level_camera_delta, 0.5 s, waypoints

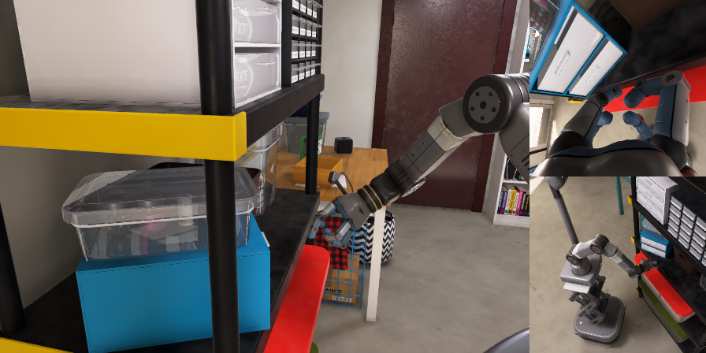R 104 384 799, -84 53 -11, 53 85 6, 6, tips 0 0 123, 19 0 91, 0 20 91, -19 0 91. Camera 477, 0 30 95, 100 1 0

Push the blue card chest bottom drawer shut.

R527487505500499498501t500500500i500500500m500500500r500500500
